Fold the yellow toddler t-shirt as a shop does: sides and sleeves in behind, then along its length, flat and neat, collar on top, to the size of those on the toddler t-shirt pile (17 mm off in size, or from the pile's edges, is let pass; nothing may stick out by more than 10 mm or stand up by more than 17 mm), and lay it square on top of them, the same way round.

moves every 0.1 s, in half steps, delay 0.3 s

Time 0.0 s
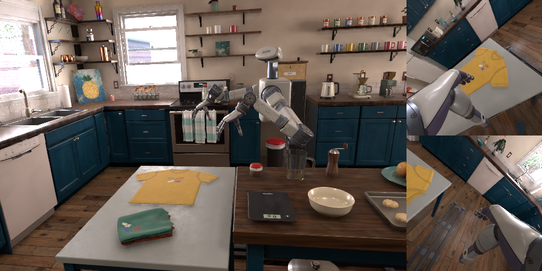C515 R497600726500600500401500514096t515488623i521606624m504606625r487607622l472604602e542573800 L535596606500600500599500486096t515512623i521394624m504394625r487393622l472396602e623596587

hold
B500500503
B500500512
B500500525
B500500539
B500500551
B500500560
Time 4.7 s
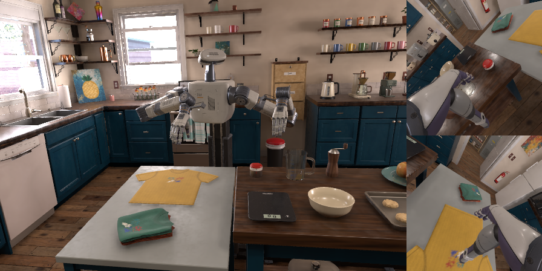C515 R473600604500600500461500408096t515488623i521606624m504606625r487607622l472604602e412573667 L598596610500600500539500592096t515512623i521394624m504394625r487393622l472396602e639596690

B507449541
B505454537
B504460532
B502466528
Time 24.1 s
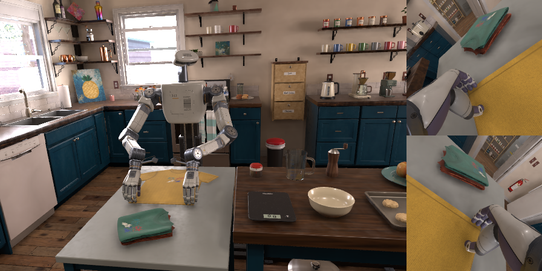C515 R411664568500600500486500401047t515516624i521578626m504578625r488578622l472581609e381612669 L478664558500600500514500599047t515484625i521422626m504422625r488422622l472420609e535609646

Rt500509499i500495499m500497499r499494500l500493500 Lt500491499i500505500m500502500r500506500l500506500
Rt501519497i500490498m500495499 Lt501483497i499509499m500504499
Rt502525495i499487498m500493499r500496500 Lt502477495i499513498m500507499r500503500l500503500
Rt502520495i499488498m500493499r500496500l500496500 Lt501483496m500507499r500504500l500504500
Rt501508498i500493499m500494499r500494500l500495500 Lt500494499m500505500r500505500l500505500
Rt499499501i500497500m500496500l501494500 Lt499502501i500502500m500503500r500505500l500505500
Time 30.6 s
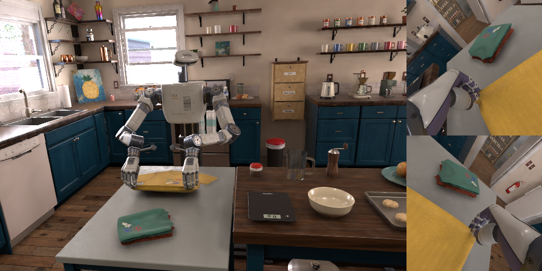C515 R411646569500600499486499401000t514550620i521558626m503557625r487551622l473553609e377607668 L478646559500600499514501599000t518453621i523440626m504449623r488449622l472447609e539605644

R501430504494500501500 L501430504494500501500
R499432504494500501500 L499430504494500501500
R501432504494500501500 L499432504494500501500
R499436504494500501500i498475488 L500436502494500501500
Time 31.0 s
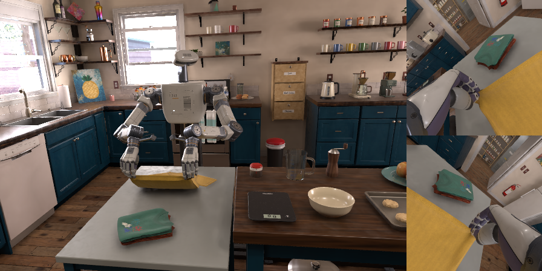C515 R411631569499600495486495401000t514550620i521558626m503557625r487551622l473553609e374604667 L478631560499600495514505599000t518453621i523440626m504449623r488449622l472447609e542601642

R500442502494500501500 L502442502494500501500
R500448502494500501500 L502448502494500501500
R502456502 L502454502
R500462502496500499500 L500464502496500499500
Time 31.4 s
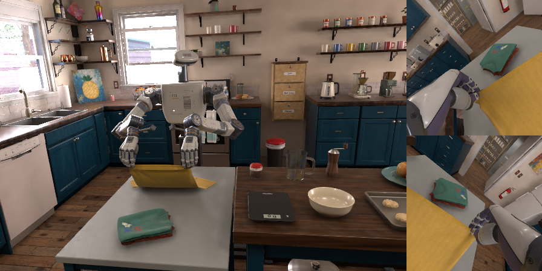C515 R411618570498600490486490401000t514550620i522558626m503557625r487551622l473553609e372600665 L478618560498600490514510599000t518453621i523440626m504449623r488449622l472447609e543597640

R500476502 L500476500
hold
R500498500 L500498500
hold
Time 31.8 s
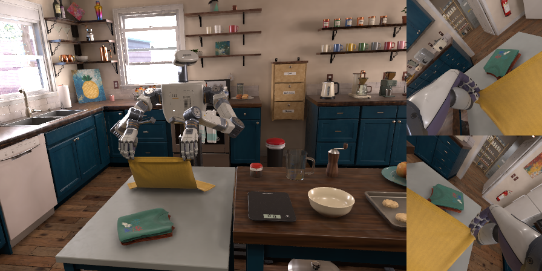C515 R411608570498599487486487402000t515550620i522558626m504557625r487551622l473553609e372597663 L478608561498599487514513598000t518453621i523440626m504449623r488449622l472447609e544595639

hold
hold
hold
R500498500
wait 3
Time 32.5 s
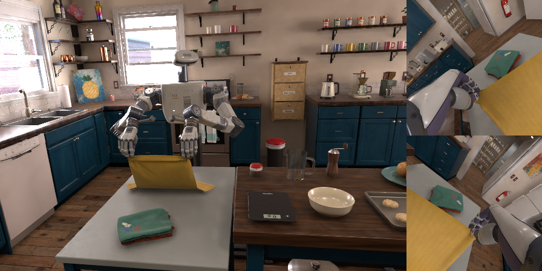C515 R411607570498599487486487402000t515550620i522558626m504557625r487551622l473553609e371597663 L478607561498599486514514598000t518453621i523440626m504449623r488449622l472447609e544594639

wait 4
R500492498498500502500 L500492498
R501482496 L501484496
R501474494 L501474494498500502500
R499470492498500500500 L501470492e501482492
R499464492 L500464490496500501500e498476487
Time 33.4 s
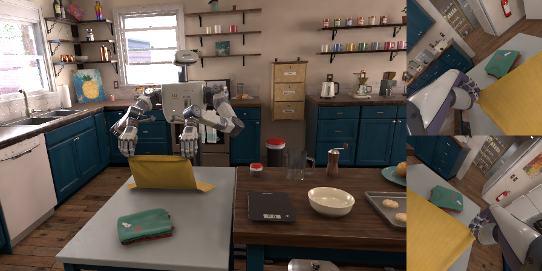C515 R411607570498599486486486402000t515550620i522558626m504557625r487551622l473553609e371597663 L478607561498599486514514598000t518453621i523440626m504449623r488449622l472447609e544594639

R500458490498500500500 L500458488
R500454488496500501500 L500456490
R503452486 L500450488496500499500
R503448486496500501500 L501448486
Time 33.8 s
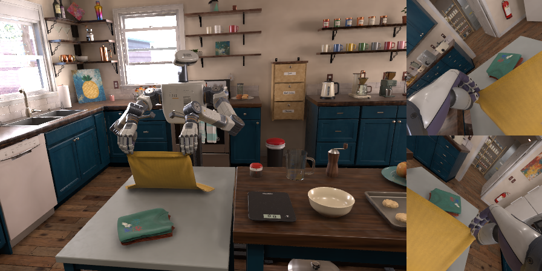C515 R411601569498599485486485402000t515550620i522558626m504557625r487551622l473553609e372594661 L478601559498599485514515598000t518453621i523440626m504449623r488449622l472447609e543591637

R501446486 L503444486496500501500
R499444486496500499500e503464482 L501442486496500501500
R501442486496500499500 L501442486496500501500
R501442486496500501500 L501442484496500501500
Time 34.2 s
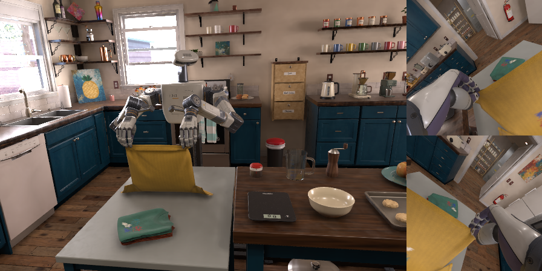C515 R411593566497599483486483402000t515550620i522558626m504557625r487551622l473553609e374589658 L478593557498598483514517597000t518453621i523440626m504449623r488449622l472447609e542586635

R501442486496500501500 L501442484496500501500
R501442486496500501500 L501444486496500499500
R501444486496502501500 L501444486496500499500
R501446486496500501500 L501448486496500501500
